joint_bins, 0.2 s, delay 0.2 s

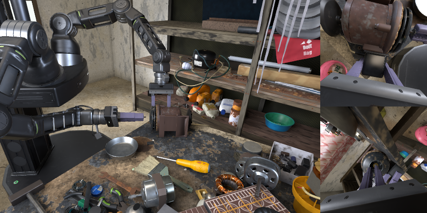R joints 97 97 23 131 103 68 -124, 436 -190 65, 100 -2 -3, -1 58 -81, 10. L joints -1 71 27 81 -47 43 -45, 532 -93 29, -2 -26 -96, -100 9 -1, 59. Torso joints 389. Camera 439 -936 496, 9 89 -45, 100 -9 2

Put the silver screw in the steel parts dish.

121 74 135 136 114 99 203 0 118 128 121 127 130 122 154 111 128
